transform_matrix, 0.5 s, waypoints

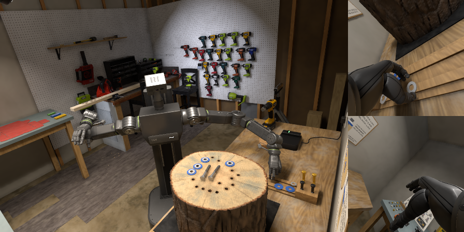R 420 -369 1100, 64 0 -77, 77 0 64, 81, tips 13 -10 103, 18 89 104, 3 90 105, -11 90 102, -24 88 86. L 412 583 736, 0 0 -100, -92 39 0, 36, tips 13 -15 104, 20 -64 105, 5 -64 105, -9 -34 56, -18 -33 50. Base. Camera 1349 65 1566, -92 2 -38, 7 99 -12
right matrix: -0.001 0.767 0.642 0.420 1.000 0.002 0.000 -0.369 -0.001 0.642 -0.767 1.100; gripper: 0.081; thumb: 0.013 -0.010 0.103; index: 0.018 0.089 0.104; middle: 0.003 0.090 0.105; ring: -0.011 0.090 0.102; little: -0.024 0.088 0.086
left matrix: -0.394 -0.919 0.000 0.412 -0.919 0.394 -0.001 0.583 0.001 0.000 -1.000 0.736; gripper: 0.036; thumb: 0.013 -0.015 0.104; index: 0.020 -0.064 0.105; middle: 0.005 -0.064 0.105; ring: -0.009 -0.034 0.056; little: -0.018 -0.033 0.050
base: 0.000 0.000 0.000

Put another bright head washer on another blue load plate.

right matrix: -0.001 0.767 0.642 0.420 1.000 0.001 0.000 -0.369 -0.001 0.642 -0.767 1.100
left matrix: -0.393 -0.919 0.001 0.413 -0.919 0.393 0.000 0.584 0.000 -0.001 -1.000 0.723; gripper: 0.037; thumb: 0.013 -0.014 0.104; ring: -0.009 -0.034 0.055; little: -0.017 -0.033 0.050
